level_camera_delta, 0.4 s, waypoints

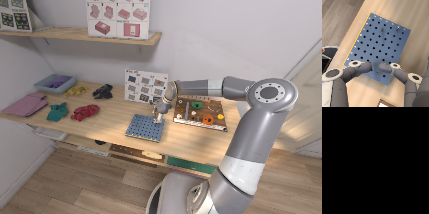R -48 621 483, -47 88 -9, -17 0 99, 14, tips 0 -20 158, 30 124 157, 0 17 160, -30 125 157. Base. Camera 758, 0 72 69, 100 0 0

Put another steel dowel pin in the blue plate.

R500500500500500500614t500437521i500499500m500564520r500500500 B500500500
